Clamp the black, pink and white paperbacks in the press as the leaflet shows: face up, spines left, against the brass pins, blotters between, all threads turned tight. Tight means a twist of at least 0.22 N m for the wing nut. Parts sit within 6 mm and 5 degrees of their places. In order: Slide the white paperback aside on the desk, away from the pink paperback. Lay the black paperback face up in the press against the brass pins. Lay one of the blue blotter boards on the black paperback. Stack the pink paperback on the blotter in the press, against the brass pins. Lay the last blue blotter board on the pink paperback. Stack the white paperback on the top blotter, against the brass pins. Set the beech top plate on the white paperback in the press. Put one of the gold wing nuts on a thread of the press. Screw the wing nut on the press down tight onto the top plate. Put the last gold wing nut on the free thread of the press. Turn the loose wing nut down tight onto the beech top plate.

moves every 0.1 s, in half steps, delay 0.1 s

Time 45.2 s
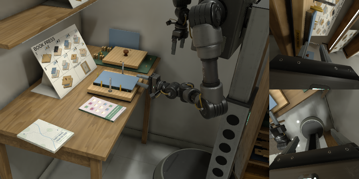C531 R568662635500600500553500585110e556548677 L511694603416504555495400500039e589671509

hold
hold
L513498494
L525494485499500498461e511492480
L527494465494502495500
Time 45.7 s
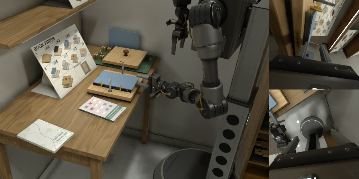C531 R568662635500600500553500585110e556548677 L513693602416505555495400500037e590670507

L513494444489506491500
L484502421483508484500
L455508409479510479500
L434514409477514478500
L423516414477516478500
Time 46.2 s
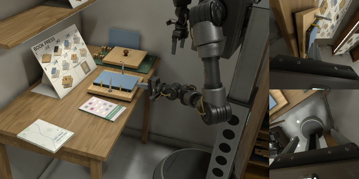C531 R568662635500600500553500585110e556548677 L509694586422522558483402513000e586666491

L418518417477516478500e375448397
L416520418477516478500
L417520420479520479500
L415522422482522480500
L416522424482524480500
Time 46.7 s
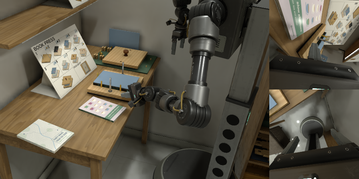C531 R568662635500600500553500585110e556548677 L487699564439548563469412536000e549647462

L424520430482524482500
L442512444488520487500
L462508461491512490500
L482504482496506495500
hold
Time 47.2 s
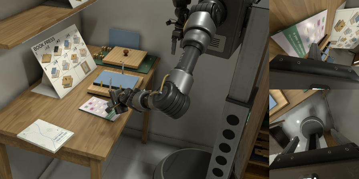C531 R568662635500600500553500585110e556548677 L474702552454560566466420549000e532631456

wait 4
L501500502
hold
L501500502
hold
hold
L500512500
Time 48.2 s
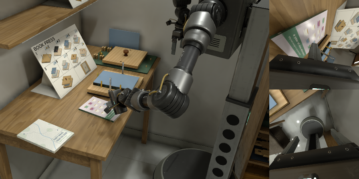C531 R568662635500600500553500585110e556548677 L474702552454560566466420549000e532631456

L500524500
L502532499498500499500
L503530497
L513520494
L528508490
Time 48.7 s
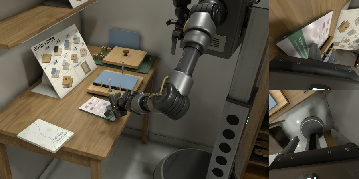C531 R568662635500600500553500585110e556548677 L474708552454560565466420549000e533635458

L557506481e521484477
L580506473499502498500
L591506470
L590506472
L571506478
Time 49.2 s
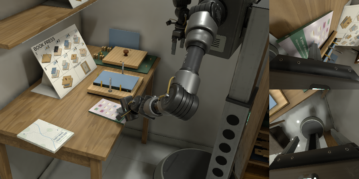C531 R568662635500600500553500585110e556548677 L491708546454559566466420549000e541630451

L548502484
L525488493
L512472497
L509472493502500501500
L516486483510500505500
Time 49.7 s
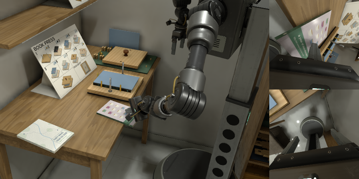C531 R568662635500600500553500585110e556548677 L498704543454560566466420549000e543626448

L534498467518500513500
L544500452526502519500
L556500442533502522500
L555498438536500523500
L552504441536500525500
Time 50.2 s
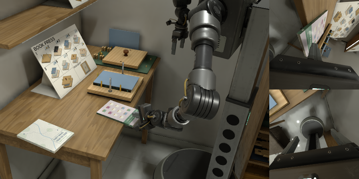C531 R568662635500600500553500585110e556548677 L509704532448536577479407530000e558626445

L539510449534500525510
L517522466534502524509
L496532480531502522532
L488532493525500516500
L489524499515500510500
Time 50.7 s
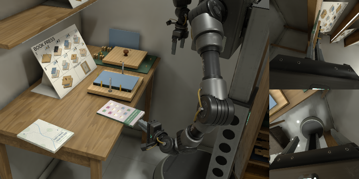C531 R568662635500600500553500585110e556548677 L513709524445504583497400504015e571641455

L494512502508500506500
hold
L500502500
hold
hold
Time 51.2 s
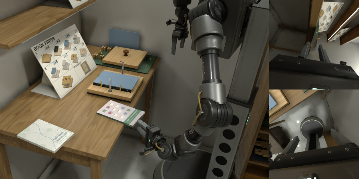C531 R568662635500600500553500585110e556548677 L512711524445500584500400500032e572645458

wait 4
L499498498
hold
hold
hold
L482500509
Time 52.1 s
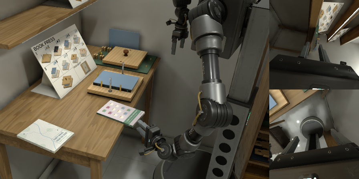C531 R568662635500600500553500585110e556548677 L512711524445500584500400500032e572645458

L464502519500502500500
L451502525
L453502524499502498500
L469500515
hold
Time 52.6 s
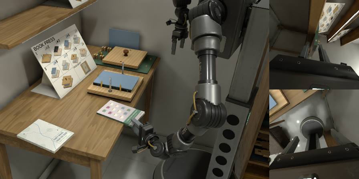C531 R568662635500600500553500585110e556548677 L502711528446500584500400500032e566647460

L500500500
L502500499500500500468
hold
hold
hold
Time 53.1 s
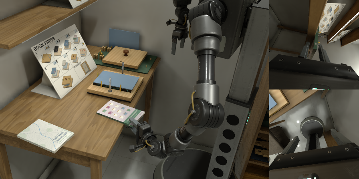C531 R568662635500600500553500585110e556548677 L502711529446500584499400500032e566647460

hold
hold
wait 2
L500494500
L501486502
L507464509e493474475
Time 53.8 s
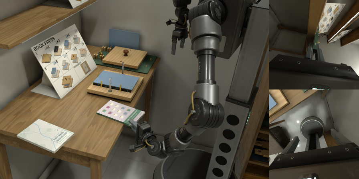C531 R568662635500600500553500585110e556548677 L502711529446500584499400500010e566647460

L514444519501498502500e495464468
L526426532502496501500
L535416542502496501500
L541412549502496501500
L540410551502494501500
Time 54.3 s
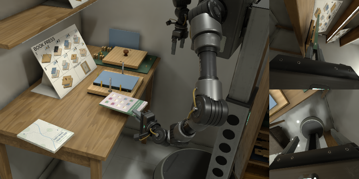C531 R568662635500600500553500585110e556548677 L507695535444501583499400501010e566635450

L537414556502494501500
L534424561502494499500
L526442576500494500500
L518460591500494500500
L508474602502492501500e521568552
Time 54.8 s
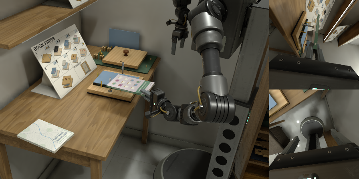C531 R568662635500600500553500585110e556548677 L515678549439502579498400501010e569633448

L506482607502492501500
L502490608502494499500
L501496604500494500500
L498502594500494500500
L499508584
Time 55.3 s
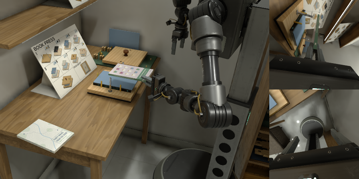C531 R568662635500600500553500585110e556548677 L516675577433503575497400501010e577655469

L499508563502498499500
L497506540
L499504517
L500502506
hold
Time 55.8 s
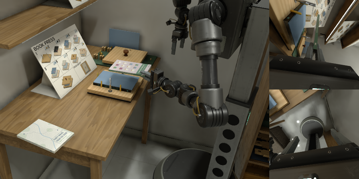C531 R568662635500600500553500585110e556548677 L515676589432503573497400501010e578661478

hold
hold
R491502505500506500460 L500510500501498502500
R480506510502512499460 L498524499
R460510522504522499460 L494544500
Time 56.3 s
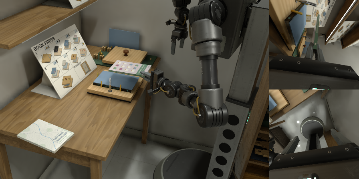C531 R566663636500600500556500583105e556549677 L515678589432502573497400501010e579661479

R444514529504530499460e509518533 L488562501
R431516536504538499460e512530542 L480570502501498502500
R429518537504540499460 L473564501
R428520539506542500460 L473550499
R428518537506540500500e500528515 L476536496
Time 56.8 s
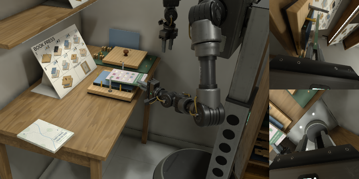C531 R550667645502600504578496562033e558554684 L510693589431502572498400501010e576664484

R427518536506542500500e502538520 L484522496
R429518535506542498500e497538511 L491512496
R429518537506540498500e491528498
R428516539506540500500 L498500501500500500523
R434518538506540500500
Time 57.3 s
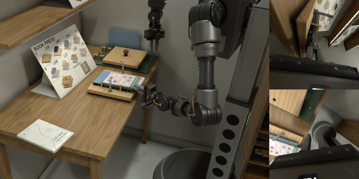C531 R532672654506600508595492530021e557562686 L508697588431502572498400501010e575665485

R438514537507540502500
R451510539508540506500
R465504543509540508500
R480500545509538510500
R485498548510538512500 L502500499
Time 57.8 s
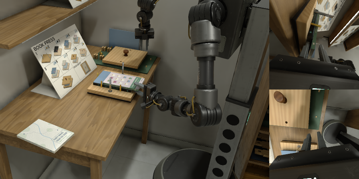C531 R521674664505599512600496496021e556566686 L508697588431502572498400501033e575665485

R487496549510538514500 L510500497
R489496549510538514500 L521500492
R489496547512538513500 L542500486
R489496547512538513500 L560498483
R489496547510538512500 L564494492e535488486
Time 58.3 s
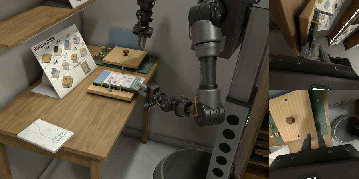C531 R518673676499598520593508464021e558567690 L515697586431502572498400501033e580663483

R489496549510538512500 L560490508
R489496549510538512500e509518516 L546484530
R489496549512538513500e509520516 L533480549
R489496549512538511500 L511482551
R489496549510538512500 L489486543
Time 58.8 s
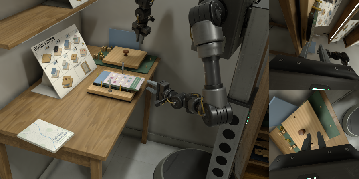C531 R515672688497596529575521437021e560571693 L525693593431502572498400501033e586664487

R492496550510538512500 L467492530
R493498550509538510500 L450496523
R496498551507538510500 L439500520
R498498552505540511500 L433500519
R499498554505540509500 L438500518
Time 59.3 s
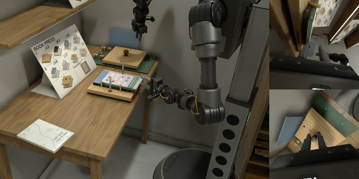C531 R514671701500593536547532418021e561573695 L513692600431502572498400500033e578668493

R498498552505540509500 L450500514
R498496551507540509500 L469500509
R500496550507540510500e497506497 L485500504
R500498552507540509500e497508497 L494500502
R501498554505540511500e497508497
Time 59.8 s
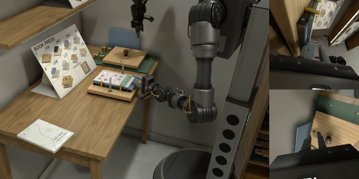C531 R514671714506592539514538409021e561576695 L506692602431502572498400501033e573669495

R498498552505538509500e496516495 Le493500498
R498498552505538509500
R499500548507538509500
R498496544507536509500
R500496535504528507500
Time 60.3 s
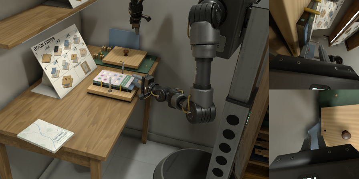C531 R513670726512591540480542411021e559581692 L506692602431502572498400501033e572669495

R500498523502518506500
R499500513
hold
R500500500502500499500
hold
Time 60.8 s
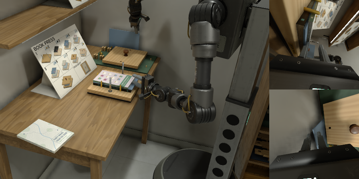C531 R513670730513591540472542414021e558582692 L506692602431502572498400501033e572669495

hold
R502508499500502500500
R502518501
R504528505
R503530512
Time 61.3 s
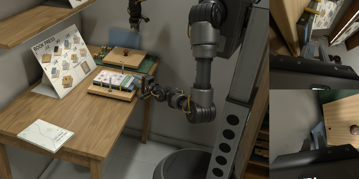C531 R514673730514591540471542414021e558585691 L506692602431502572498400501033e572669495

R503522510
R501508502498500501500
R496510487488500503500
R493516475477500509500
R492522471472500510500
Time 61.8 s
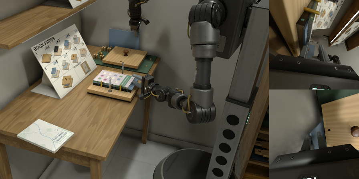C531 R513678729511594534471535411021e559588692 L506692602431502572498400501033e572669495

R492520473472500510500
R494514481481500506500
hold
L499500498
R499500498500500500478
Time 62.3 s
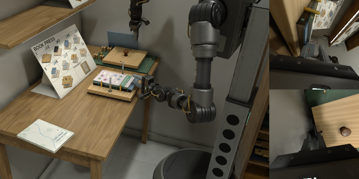C531 R512680725507598521469522407021e561588694 L506692602431502572498400501033e572669495

R500500500
hold
hold
hold
hold
R499490498 L513496494
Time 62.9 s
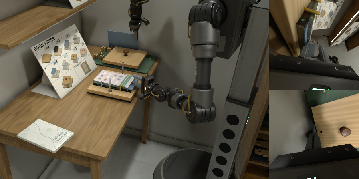C531 R512680725507598521469522407003e561589694 L506692602431502572498400501033e572669495

R499478496 L527492486499498498467
R497460488498500501500 L536490460497494497500
R496448478492498502500 L535490434494490495500
R491444463484496502500 L519494405491484492500
R489448449474494503500 L498496386490480488500
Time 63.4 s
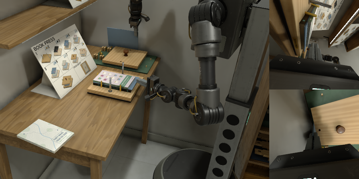C531 R511671721507599516470517406003e562581697 L512690590427507568494400504000e581665486

R487458439466492504500 L485498377490478486500
R486462435461490503500 L481500376490476486500e520454432
R485464434459490503500e497476497 L473504383488476487500
R485462434459490503500 L457506394488478487500
R487462433460492505500 L433510411488482487500
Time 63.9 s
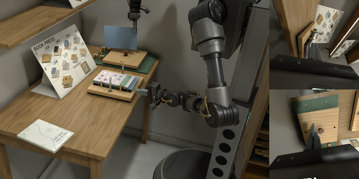C531 R508661705504599485478486403003e562575696 L506690561417522552481402511000e585654470

R485460434460492505500 L413514429488486489500
R487462433459490503500e491488490 L397518440488490489500
R487466433459490503500 L393520446487490489500
R491474426459492501500 L390520444487490489500
R493486417459494501500 L393518446487490489500
